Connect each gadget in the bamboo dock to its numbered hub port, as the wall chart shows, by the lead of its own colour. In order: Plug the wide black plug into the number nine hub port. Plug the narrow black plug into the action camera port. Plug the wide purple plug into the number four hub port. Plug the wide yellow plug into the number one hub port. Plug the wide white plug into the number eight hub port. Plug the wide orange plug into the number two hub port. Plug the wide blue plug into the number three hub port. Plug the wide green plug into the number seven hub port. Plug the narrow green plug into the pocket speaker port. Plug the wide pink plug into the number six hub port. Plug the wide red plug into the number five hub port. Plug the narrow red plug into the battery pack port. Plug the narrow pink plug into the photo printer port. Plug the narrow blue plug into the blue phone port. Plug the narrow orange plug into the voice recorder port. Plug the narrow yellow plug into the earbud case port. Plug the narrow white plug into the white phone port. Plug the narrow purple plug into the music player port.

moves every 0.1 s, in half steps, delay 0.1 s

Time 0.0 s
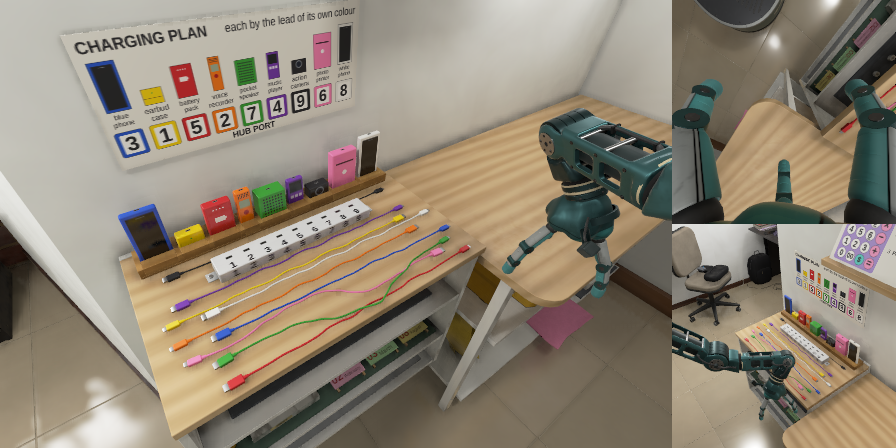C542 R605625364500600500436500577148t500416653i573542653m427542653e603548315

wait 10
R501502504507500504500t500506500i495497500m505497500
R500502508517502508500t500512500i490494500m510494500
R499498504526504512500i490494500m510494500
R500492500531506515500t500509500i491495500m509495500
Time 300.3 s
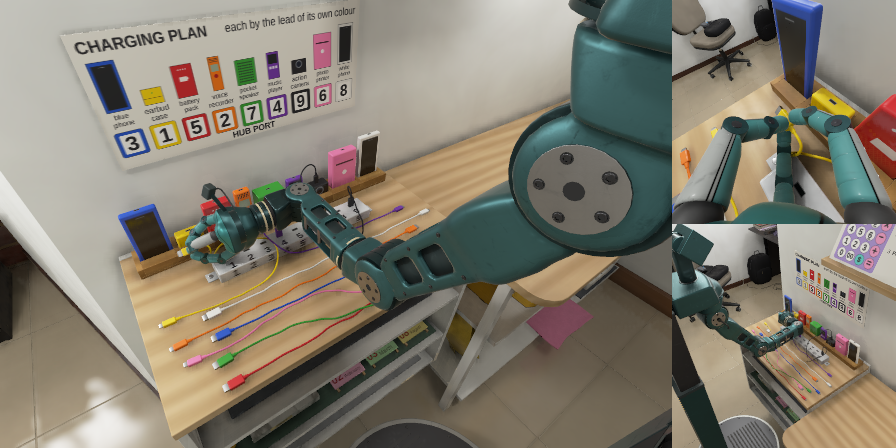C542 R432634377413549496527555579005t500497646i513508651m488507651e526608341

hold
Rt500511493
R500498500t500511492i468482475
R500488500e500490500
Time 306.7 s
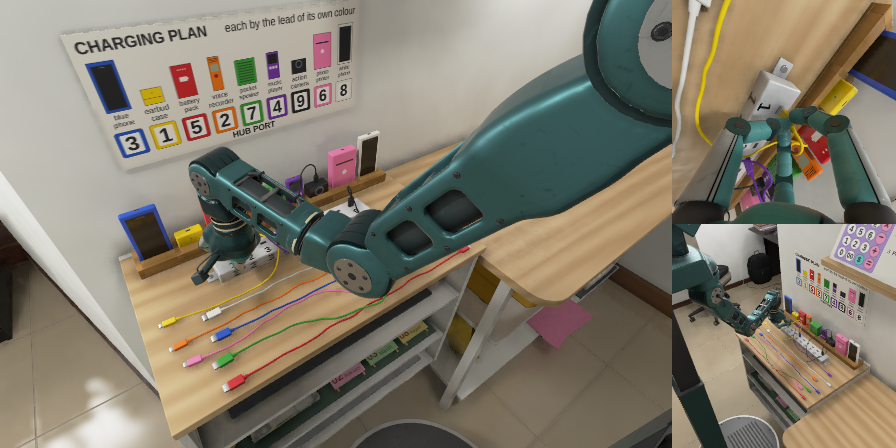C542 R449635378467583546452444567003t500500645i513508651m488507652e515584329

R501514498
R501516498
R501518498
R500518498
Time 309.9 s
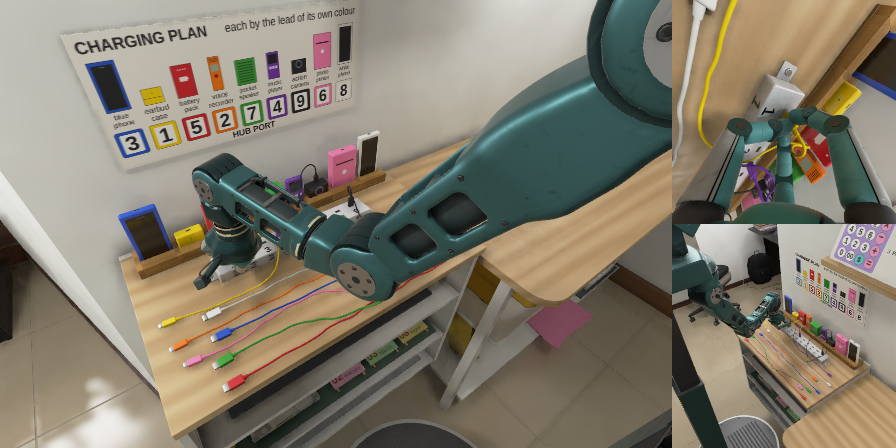C542 R450637378467582547452443567005t500503643i513508651m488507652e516584328

R499516496i467483475m533482474
R497516497i467483475m533482474
R496516499i467483475m533482474
Ri467483475m533482473
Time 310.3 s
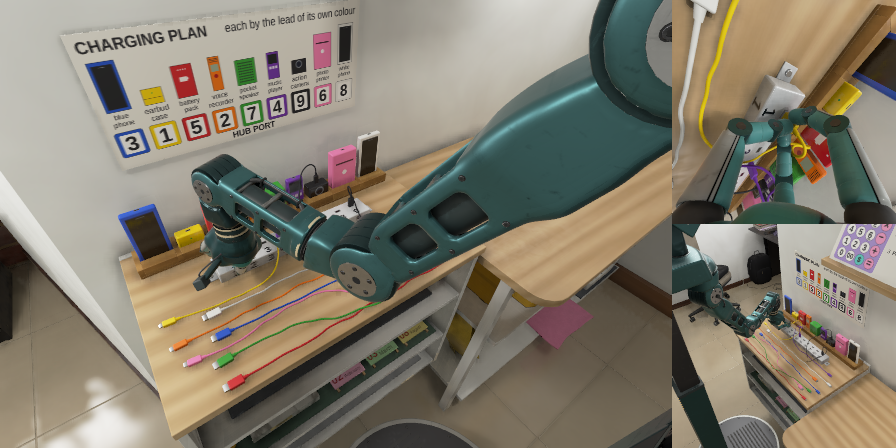C542 R450638377467582547453443567005t500503643i513508651m488507652e516584328

Ri467483475m533482473
Ri467483475m533482473
Ri467483475m533482473
Ri467483475m533482473
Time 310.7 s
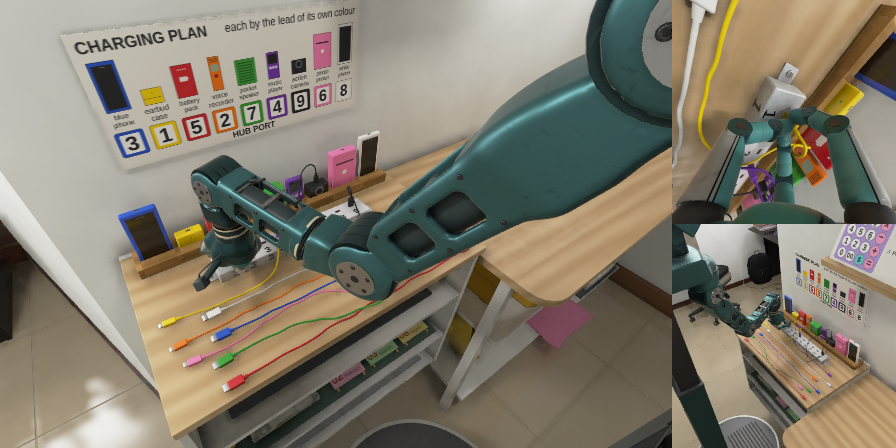C542 R449638378467582547452443567005t500503643i513508651m488507652e516584328

R500510500i467483475m533482473
R500512502i467483475m534482473
Ri467483475m534482473
Ri467483475m534482473
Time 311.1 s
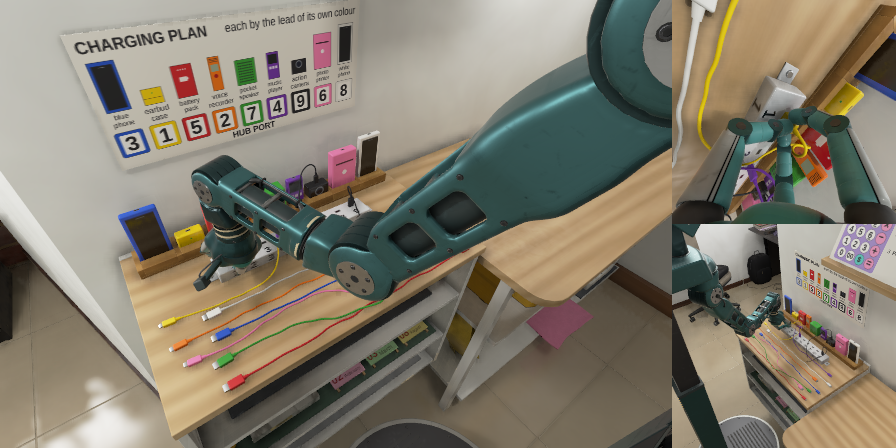C542 R449638378467582547452443567005t500503643i513508651m488507652e516584328

R500508500i467483475m534482473
R500502500i467483475m534482473
R498500500i467483475m534483473
R498498500i467484475m534483473
Ri467484475m534483473
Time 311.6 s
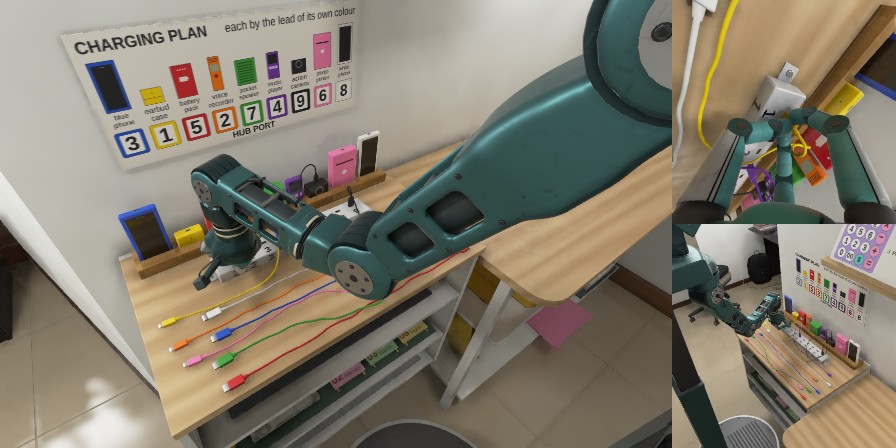C542 R449638378468583546452444567005t500503643i513508651m488507652e516584328

R500498500i467484475m534483473
Ri467484475m534483473
Ri467484475m534483473
Ri467484475m534483473
Ri467484475m534483473
Rt500502499i481491490m519490489
Rt500501500i499500500m501500500
Rt500499500i501500500m499500500
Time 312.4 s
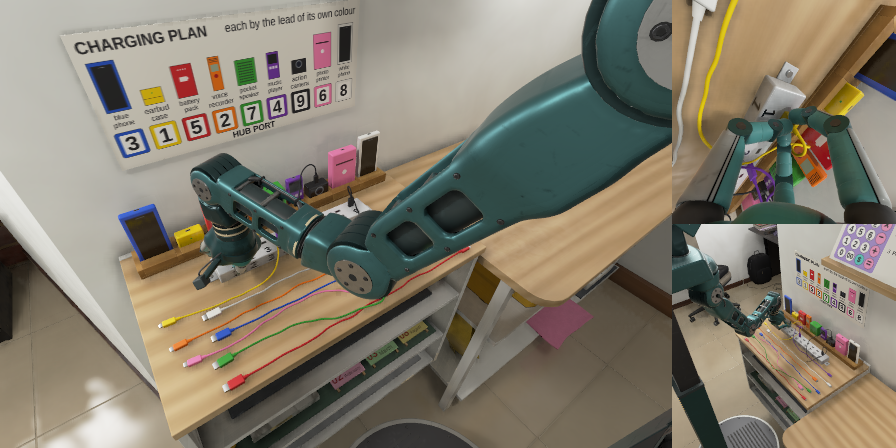C542 R449638378468583546452444567006t500502644i514508652m487507652e516584328

Rt500498500i501501500m499501500
Rt500497500i501501499m499501499
Rt500497500i501501499m499501499
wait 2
R500500500
hold
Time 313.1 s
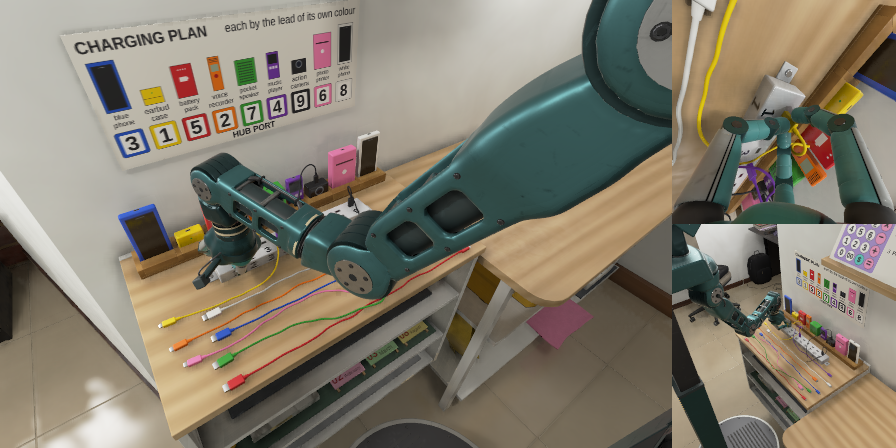C542 R449638378468583546452444567009t500499644i517510651m485509652e516584328

R503492495502500501500i499499500
R509478487508500506500i498499500
R518462475513500509500
R526444464518500512500t500497501
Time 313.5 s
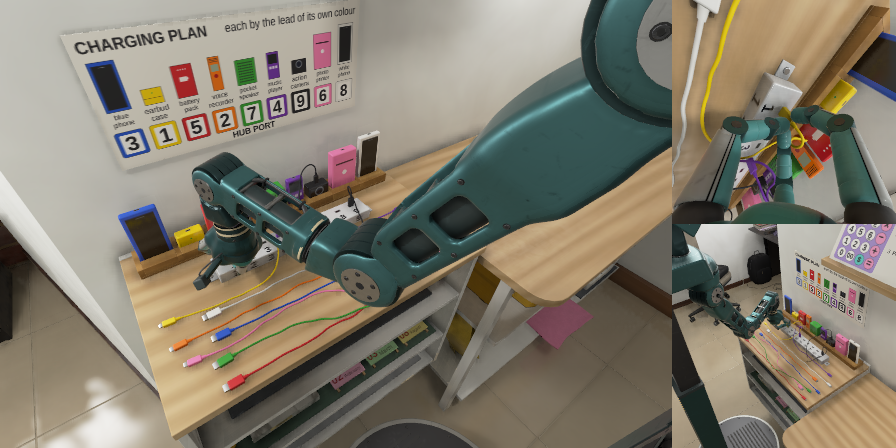C542 R451633375464579550454439564008t500499644i515509651m485509652e520587324

R527440462510506516500t500490505
R524450465494516524500t500487507i501500501
R518468473478524526500t500488507m499500501
R513486480465530525500t500492504i501501501
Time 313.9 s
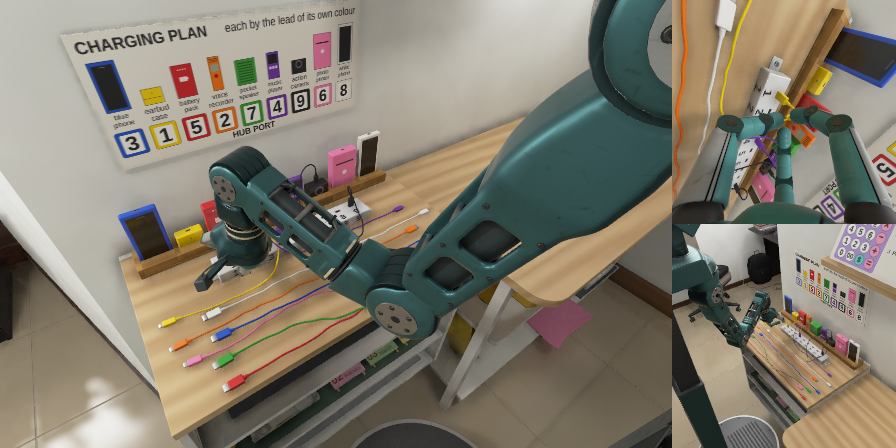C542 R456623368458573553468433567015t500488649i515509652m485509652e527591319

R509496485456532522500t500495502
R505502486453530516500
R505506486452530512500
R503510487451530509500
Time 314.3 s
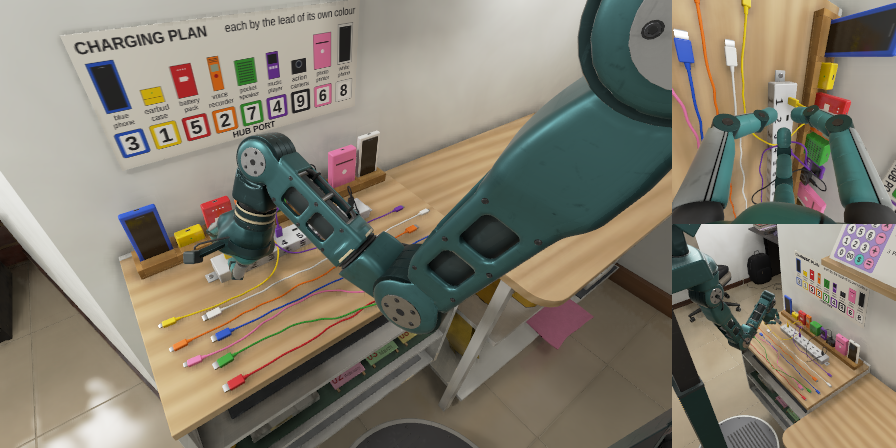C542 R458622364458582538495456590020t500482652i516509652m484509653e530592321

R501512489448528507500
R502514491448526507500
R502516491448526505500
R502516491447526503500
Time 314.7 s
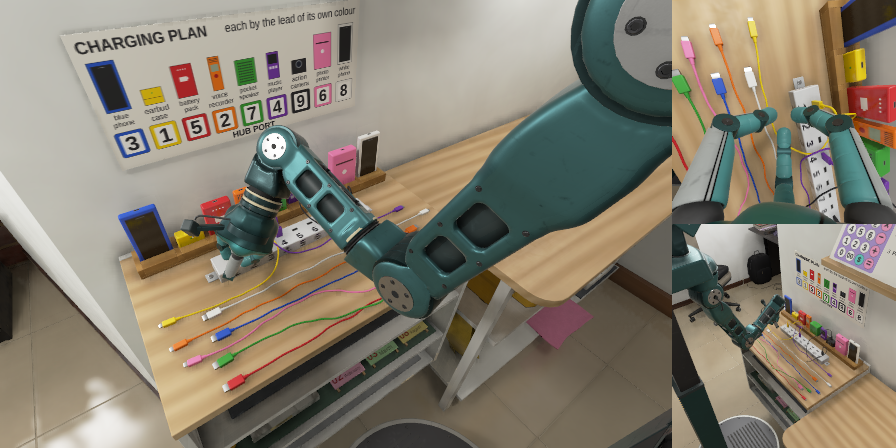C542 R458626360459591509520499598020t500482652i516509652m484509653e531590327

R502516491448528505500
R500518492448528505500
R500520492450528505500
R499520494450530507500
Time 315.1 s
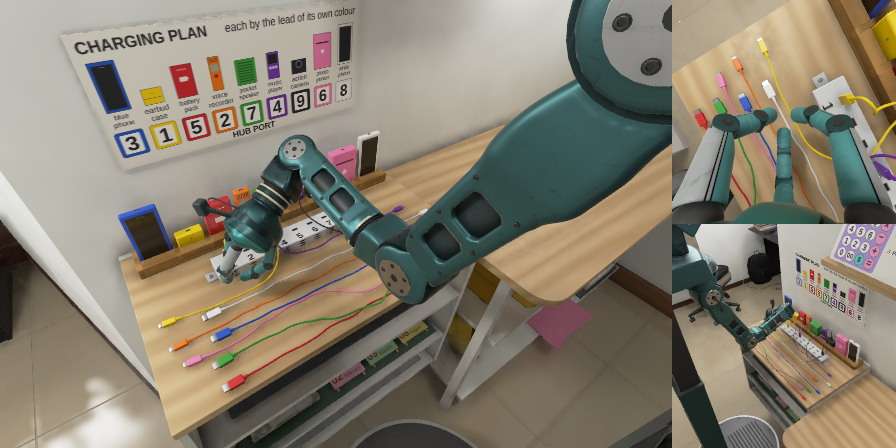C542 R458629358456589485537533587020t500482652i516509652m484509653e532589331

R499520494450530507500
R499520494452530506500
R497520495458528507500
R497516495465524507500
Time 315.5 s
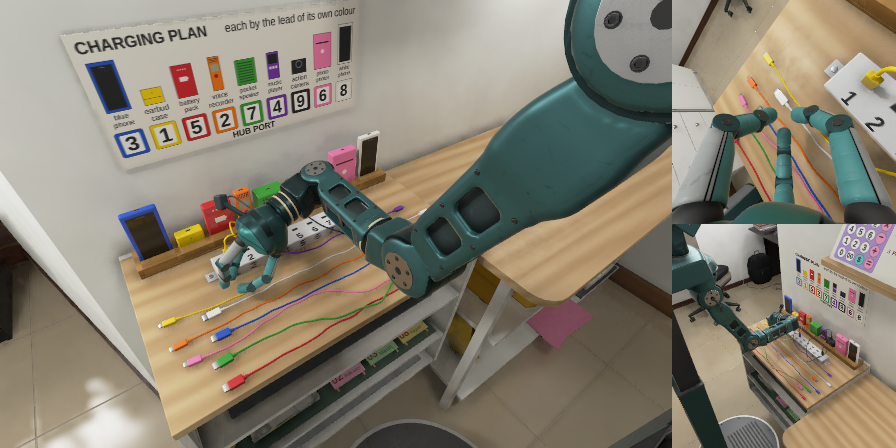C542 R457633356446577465552562559020t500482652i516509652m484509653e534589333

R497512497472518505500
R497508497480514503500
R500504498488508503500
hold
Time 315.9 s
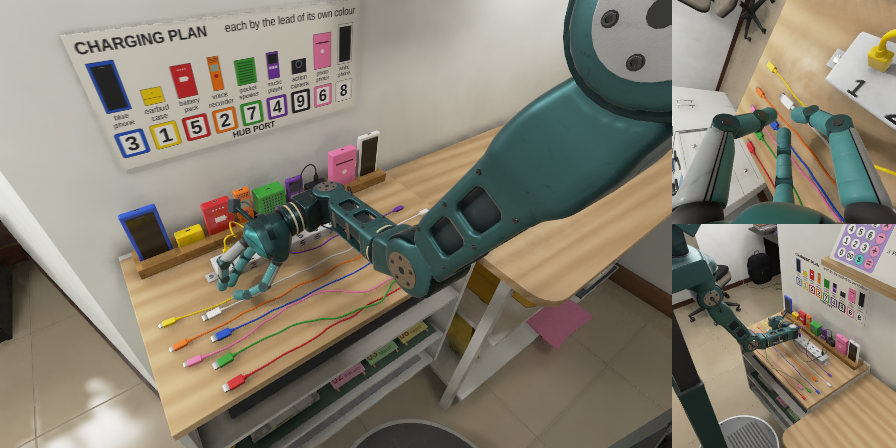C542 R456635355439567459555574539020t500482652i516509652m484509653e535590333

R500502500
R500500500500500500500
R500500500
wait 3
R490504494501500498500
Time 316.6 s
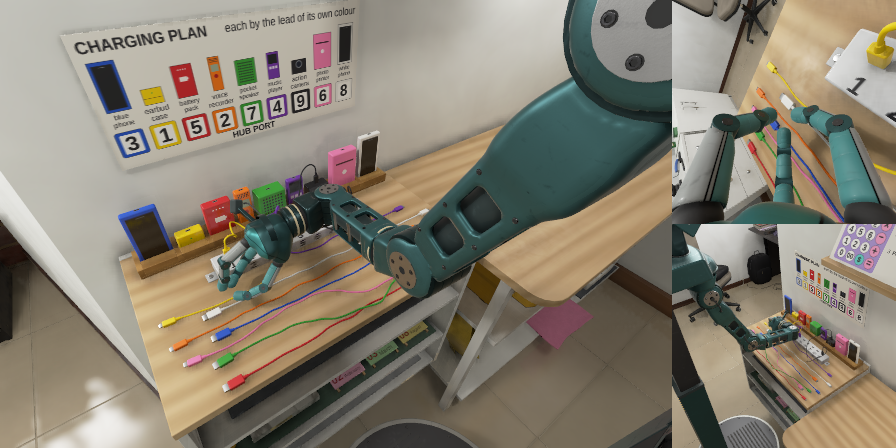C542 R457635355438567458555575537020t500482652i516509652m484509653e535590333

R480510487503500495500
R475516482506500492500
R472518480506500490500
R473518482506500492500
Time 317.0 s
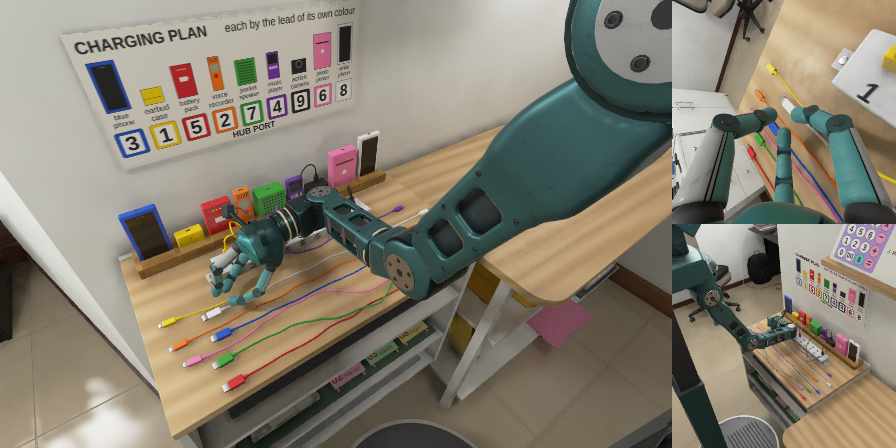C542 R453637353441570460558572539020t500482652i516509652m484509653e534590332

R478520487506500492500
R487518491
R494516493
R499510494499500502500
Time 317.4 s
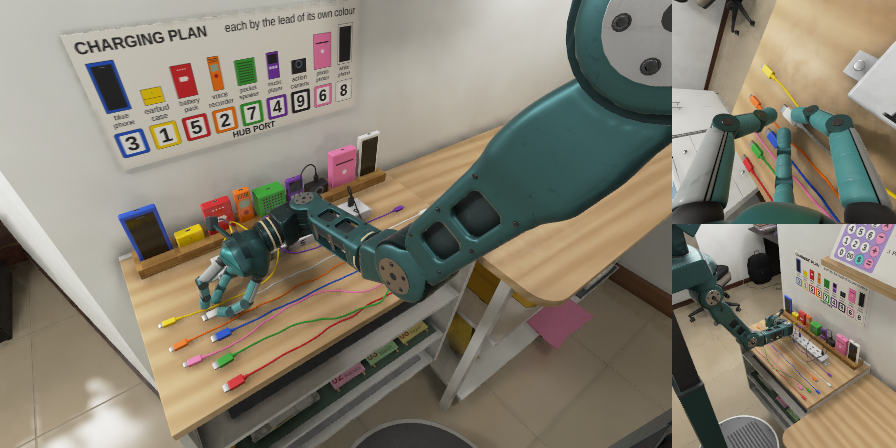C542 R449642350445574462561567542020t500482652i516509652m484509653e531589331

R502506493497500503500
R507504494497500505500
R507506494
R505506495
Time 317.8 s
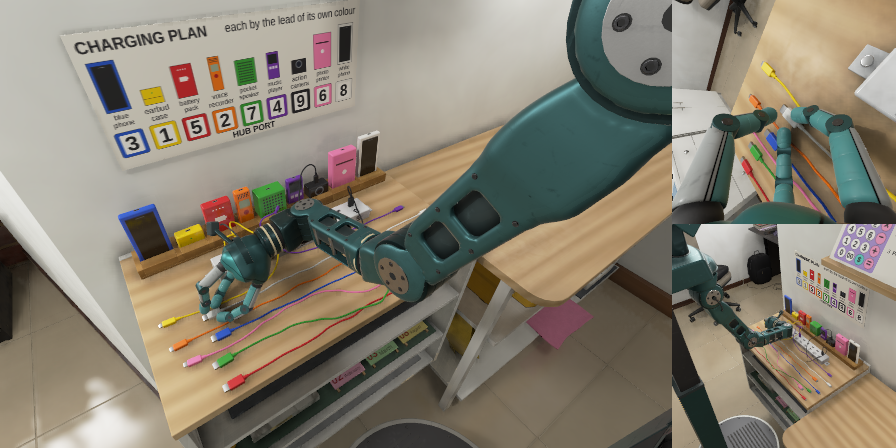C542 R449643349443572461560569541020t500482652i516509652m484509653e531589331

R501506498
R501506498
Ri502501501
hold
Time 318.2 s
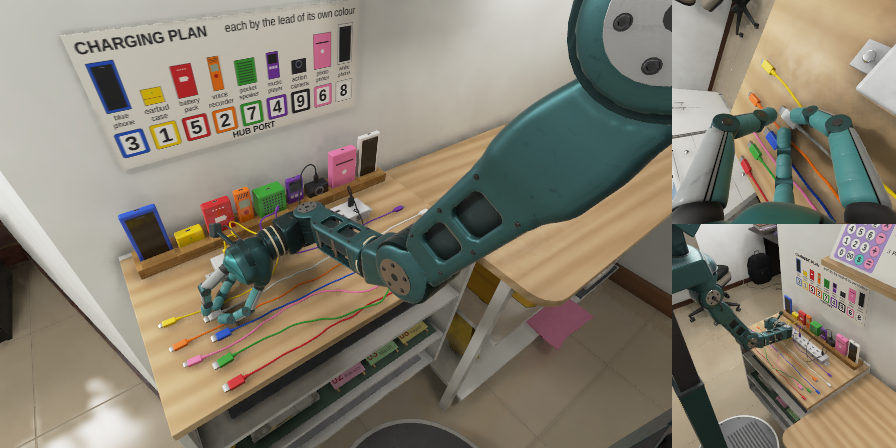C542 R449644348442572461559569541020t500482652i515509652m484509653e532589331

hold
R500500498i503502501
R500496498
R503496495
R502500493i502501501
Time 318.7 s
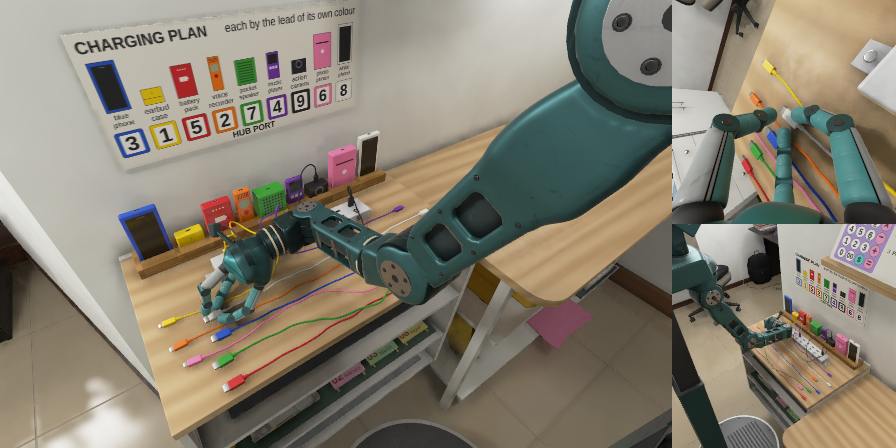C542 R449643348443572461559569541021t500482652i517510652m484509653e532590330

R501502498
R498504500
R497506503
R499506502i499499500
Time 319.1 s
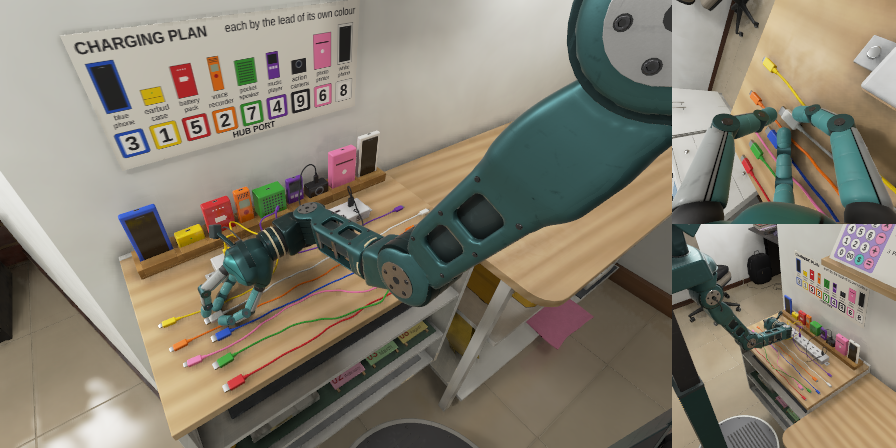C542 R449644347443572461560569541022t500482652i518510653m484509653e532590330

hold
hold
Ri499500500
Rt500503500i497498500m503498500
R499502502501498498500t500502500i497498499m503498499
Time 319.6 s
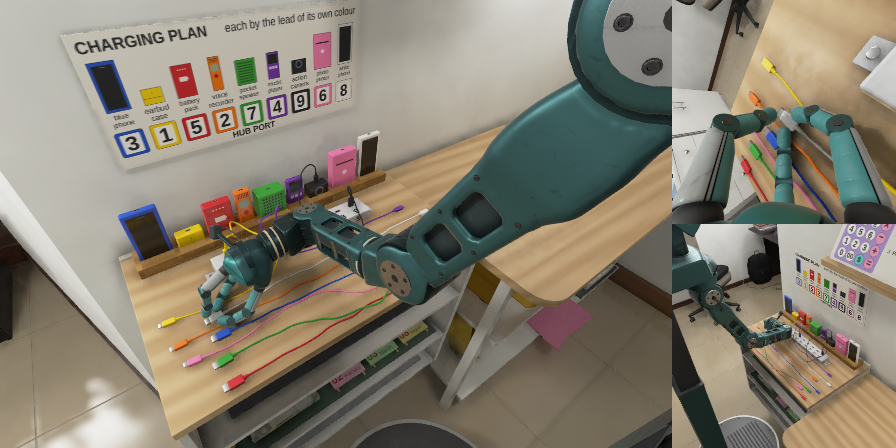C542 R449644347443572461559569541021t500482652i516509653m484509653e532590331

R497502503505498495500t500505498i493496497m507496497
R496502501505498495500t500506497i491495495m509495495
R496502501503498495500m509495496
hold
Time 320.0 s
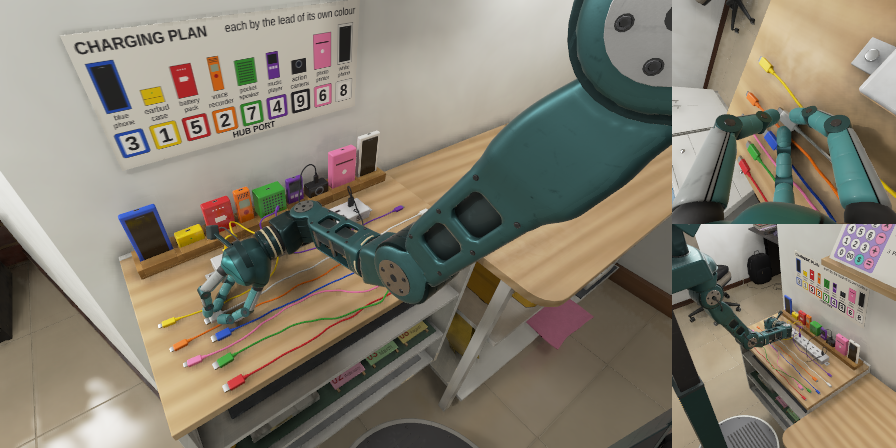C542 R449645348446575462561566543013t500488650i514508652m486508652e531589331

hold
R500500500t500501500
hold
hold
R500482500502500501500
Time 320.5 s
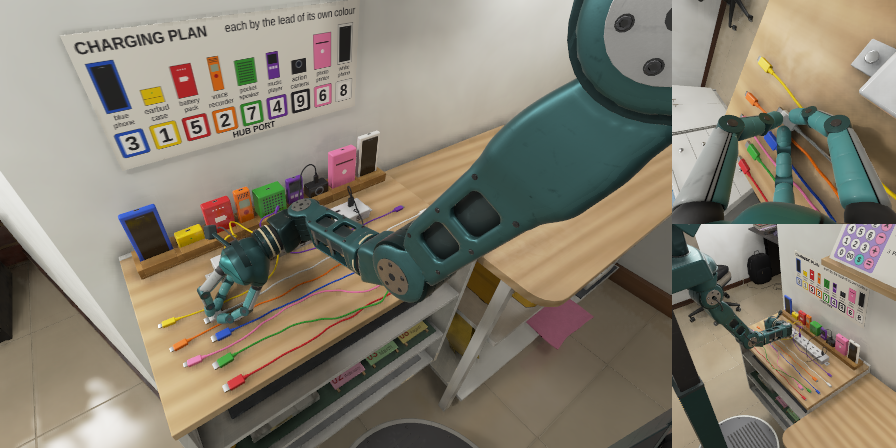C542 R449645348446575462562566544011t500490650i514508652m487508652e531589331

R500462500503498503500
R502440501506498507500i492495496
R503422505509498512500
R507404513520498520500
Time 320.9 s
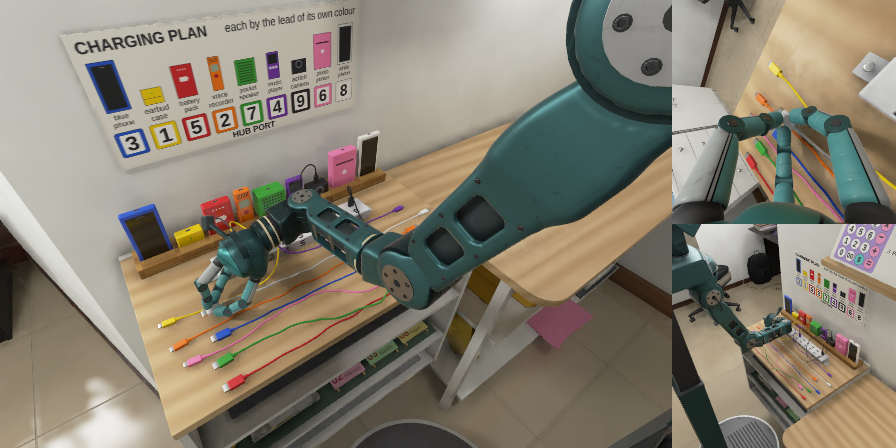C542 R449637348445575464560566546011t500490650i514508652m487508652e533591328

R512400524527500526500
R516432539535500532500
R517476549539498538500
R515528552539496540500
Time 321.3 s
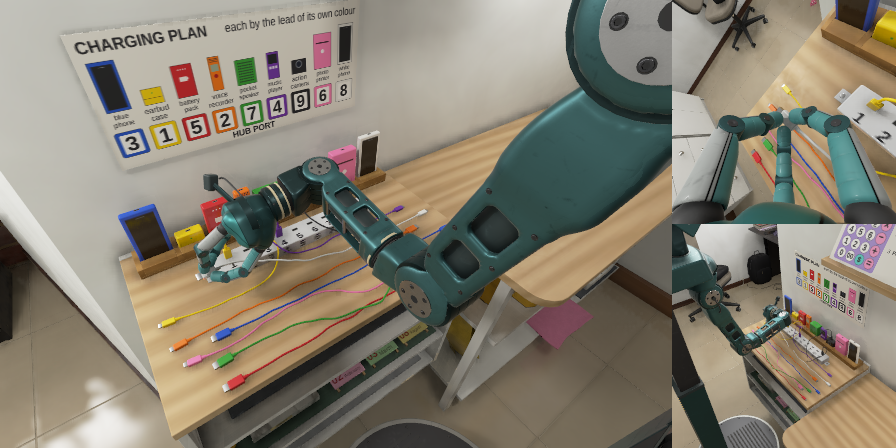C542 R451618354432570478547565560011t500490650i514508652m487508652e538593324

R510566549536498536500
R505576536527498526500
R502568522519498518500
R501552512513500511500
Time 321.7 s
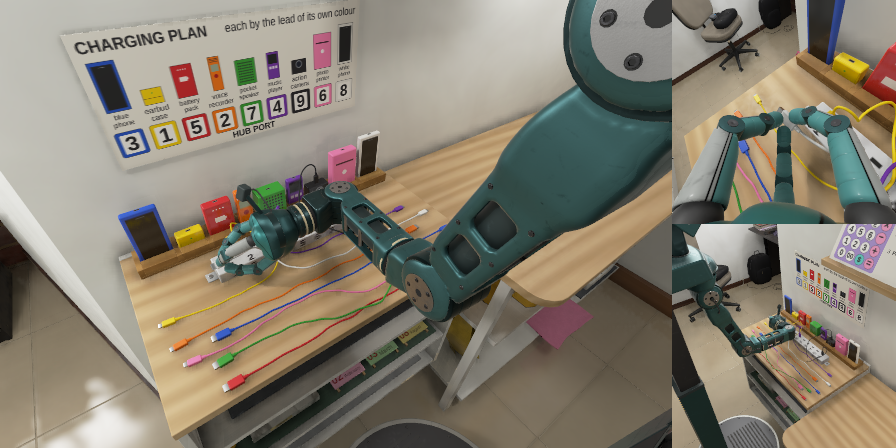C542 R453628364416553492530558576011t500490650i514508652m487508652e540592327

R500536506
R497522505502500501500
R495514505
R495510505
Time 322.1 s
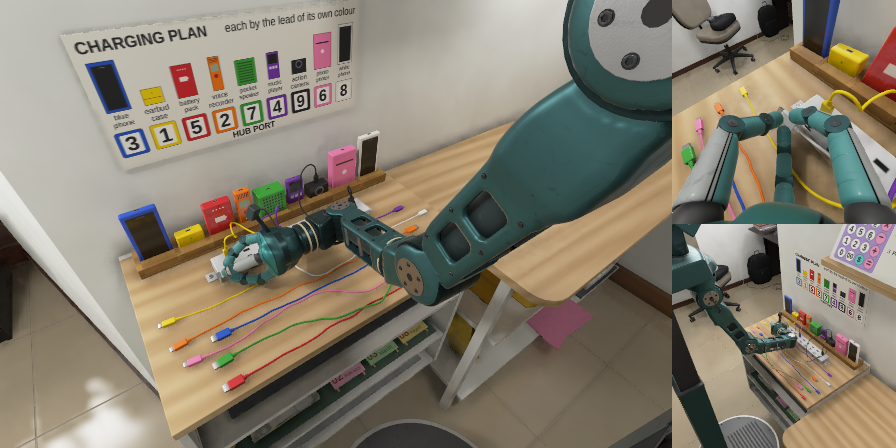C542 R453637366413549495526555580011t500490650i514508652m487508652e538591331

R496506507
R496506507
R497508505
R497508505
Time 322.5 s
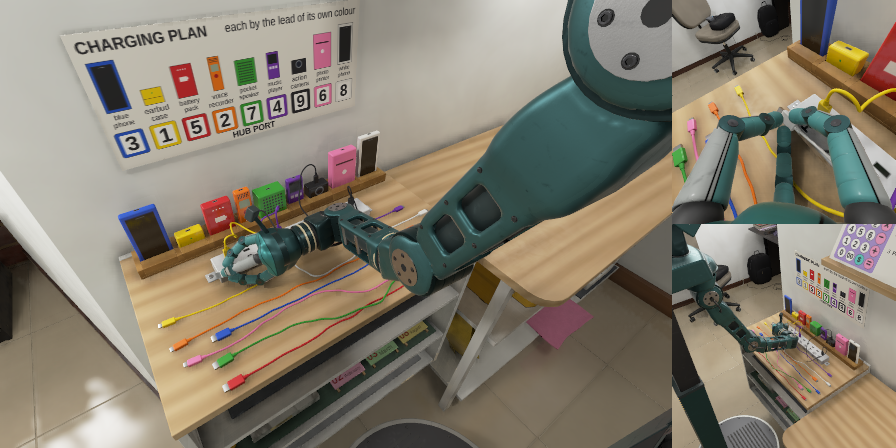C542 R452639368413549495526555580011t500490650i514508652m487508652e536589334

R497506505
hold
hold
R497506505t500499500i493496497
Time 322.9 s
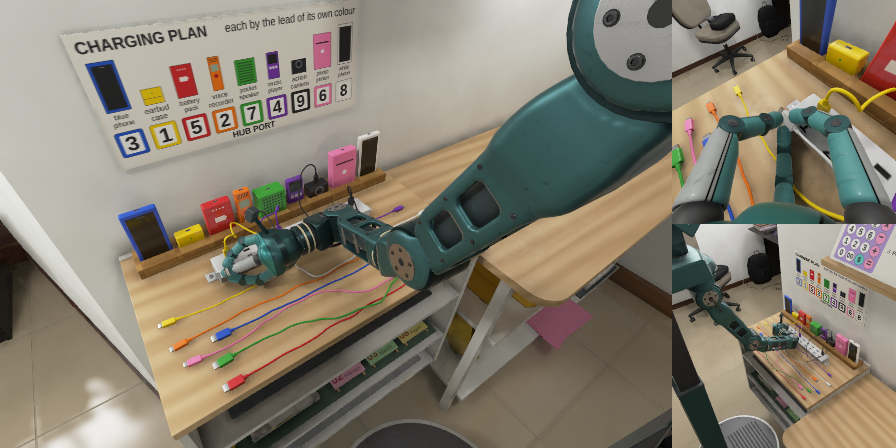C542 R452639368413548495526555580011t500490650i513508652m487508652e535589335

Rt500498501i494497498m506496497
R497506505i495497498m505497497
R497508505t500498501i496498499m505497498
R495508505t500498501m504498499
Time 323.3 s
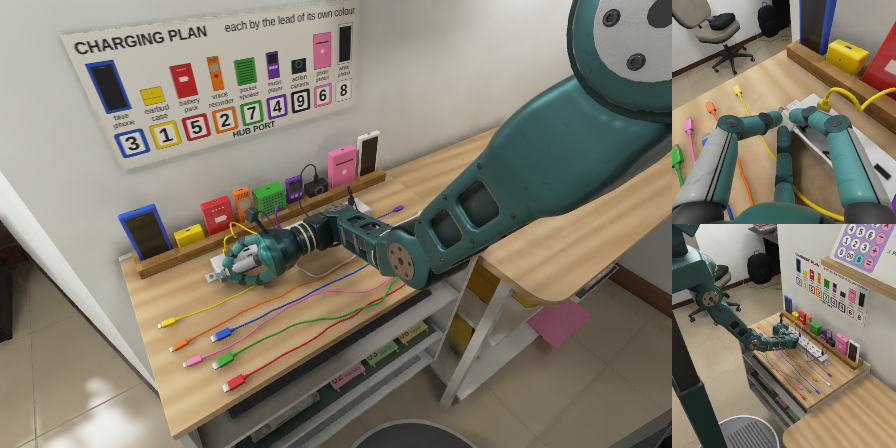C542 R452639368413548495526555580012t500488650i514508652m487508652e535588336

Ri496498499
Rm503498499
hold
R499502502i496498498
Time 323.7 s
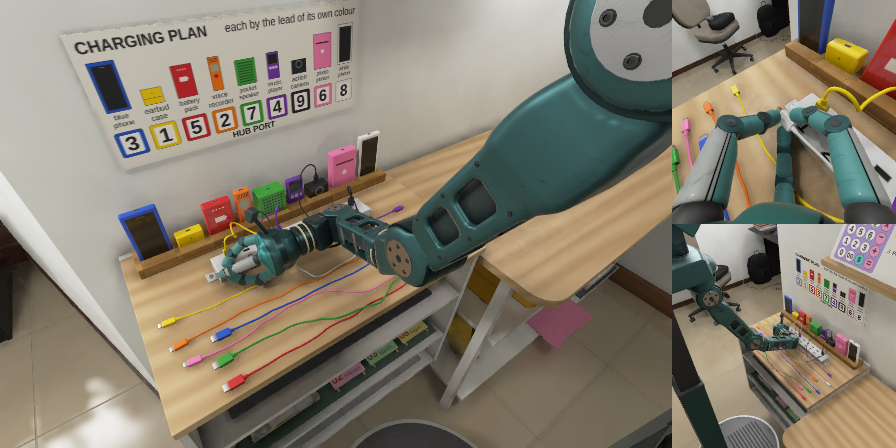C542 R451640369413549495526555580014t500487651i515508653m487508652e535588336

Rt500499500
Rt500501499i493496497m506497497
Rt500510495i483490490m516491490
Rt500519490i473484481m527485481
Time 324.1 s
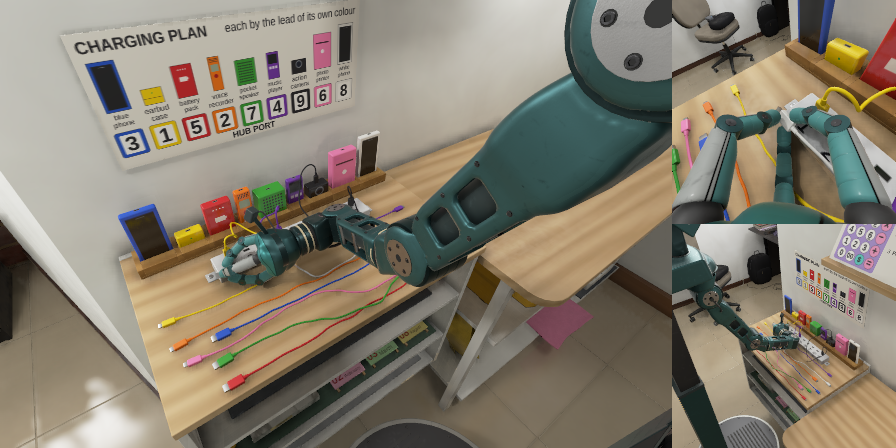C542 R451640369413549495526555580013t500487651i514508652m487508652e535588337

Rt500521487i468481474m532482474
Rt500513491
Rt500509494i468482474m532482474
Rt500507496i468482474
